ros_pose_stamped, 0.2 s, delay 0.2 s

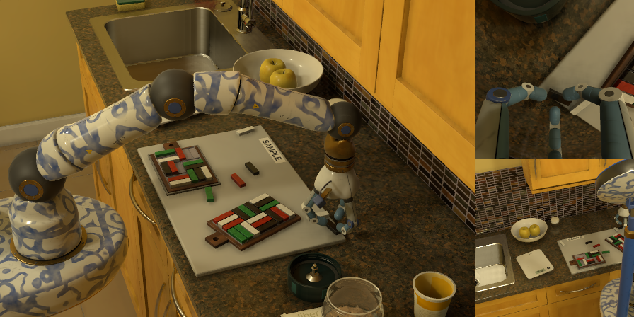R 631 -189 35, -1 0 -100, -19 98 0, 28, tips 0 -22 132, 19 11 132, -19 11 132. Base. Camera 12 -1372 1056, 27 79 -54, 94 -33 -1
pose: {position: {x: 0.6308, y: -0.1886, z: 0.0345}, orientation: {x: 0.096, y: -0.995, z: 0.000, w: 0.005}}
gripper: {position: 0.0278}
thumb: {thumb_x: 0.0000, thumb_y: -0.0220, thumb_z: 0.1320}
index: {index_x: 0.0189, index_y: 0.0107, index_z: 0.1323}
middle: {middle_x: -0.0190, middle_y: 0.0112, middle_z: 0.1324}
base: {forward: 0.0000, left: 0.0000, turn_left: 0.000}

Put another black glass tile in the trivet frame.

pose: {position: {x: 0.6326, y: -0.1914, z: 0.0332}, orientation: {x: 0.100, y: -0.995, z: 0.004, w: 0.000}}
gripper: {position: 0.0277}
thumb: {thumb_x: 0.0000, thumb_y: -0.0216, thumb_z: 0.1320}
index: {index_x: 0.0184, index_y: 0.0106, index_z: 0.1323}
middle: {middle_x: -0.0186, middle_y: 0.0107, middle_z: 0.1324}
base: {forward: 0.0001, left: -0.0001, turn_left: 0.000}
